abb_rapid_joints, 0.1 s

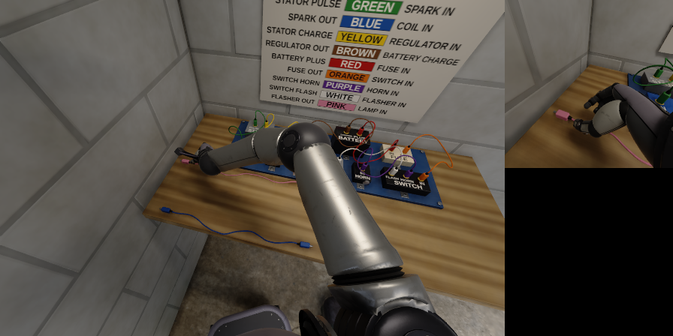R joints 100 6 42 73 36 32 -14, 660 59 47, 34 58 -74, 86 -51 0, 15, tips 13 20 104, 13 58 105, 5 37 62, -8 34 55. Torso joints 800. Base. Head -14 52. Camera 125 -19 616, 60 -15 -78, -25 -97 0
MoveAbsJ [99.8,6.0,41.6,73.4,35.6,32.0,-14.2], vmax, fine, tool0;
g_MoveTo 14.8;
Set_thumb [12.7,20.1,104.2];
Set_index [12.7,58.4,105.3];
Set_middle [5.2,36.6,62.5];
Set_ring [-8.1,34.1,55.4];
Set_torso [799.6];
Set_base [0.0,0.0,0.0];
Set_head [-14.2,51.5];

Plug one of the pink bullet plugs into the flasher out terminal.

MoveAbsJ [98.1,3.8,41.3,69.1,36.9,29.8,-15.7], vmax, fine, tool0;
Set_thumb [12.6,19.7,104.1];
Set_index [12.6,58.2,105.2];
Set_middle [5.1,36.7,62.7];
Set_ring [-8.1,33.6,54.7];
